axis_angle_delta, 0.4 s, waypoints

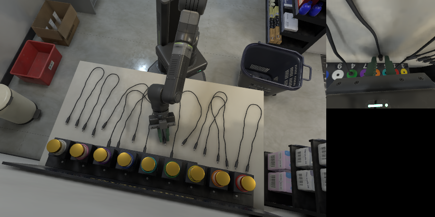R 517 -403 19, 67 -23 -71, 33 95 0, 21. Base. Camera 662 -495 882, -30 17 -94, 47 88 1

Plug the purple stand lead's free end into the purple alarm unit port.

position: -0.1 0.0 -0.2; gripper: 0.0
base: 0.0 0.0 0.0
